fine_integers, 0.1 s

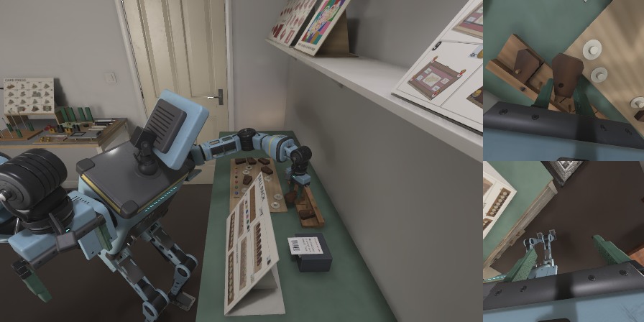R 375 -380 385, 0 0 -100, 0 -100 0, 110. L 596 419 90, -1 0 -100, -88 48 1, 37. Base. Camera 794 -489 793, -41 76 -51, 88 47 0
37545,-38049,38531,31398,11,25,11000,59575,41864,8973,15965,-26980,-94,3734,0,0,0

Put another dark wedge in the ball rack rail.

37580,-38075,38502,31404,9,16,11000,62938,42536,8206,12265,-28861,-111,80,9,28,1
